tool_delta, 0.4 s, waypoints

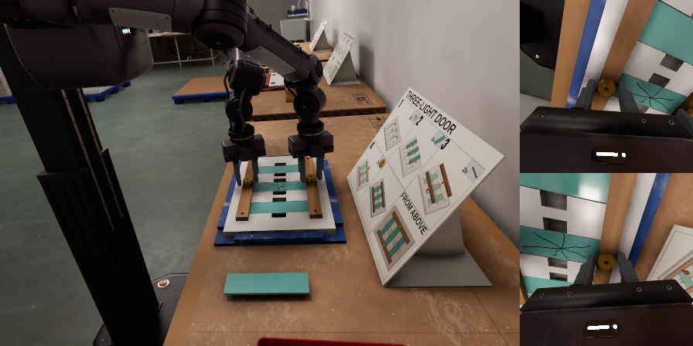R 102 443 802, 0 100 0, 98 0 20, 37. L -75 443 813, 0 100 0, 98 0 21, 37. Base. Camera 489, -4 46 88, 100 9 0

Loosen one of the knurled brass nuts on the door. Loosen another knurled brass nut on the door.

R499500501499500606500 L500500500500500607500 B500500500
